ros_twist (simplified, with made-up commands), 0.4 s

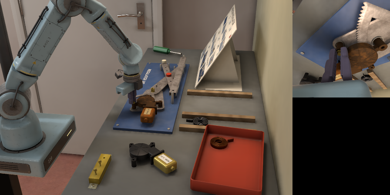R 430 256 53, 0 0 -100, 43 90 0, 9. Base. Camera 768 -1007 727, -19 87 -46, 98 20 -4

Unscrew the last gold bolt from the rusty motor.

twist: {linear: {x: -0.007, y: -0.010, z: 0.000}, angular: {x: -0.01, y: 0.00, z: 2.22}}
gripper: {position: 0.000}
cmd_vel: {linear: {x: 0.000, y: 0.000}, angular: {z: 0.000}}
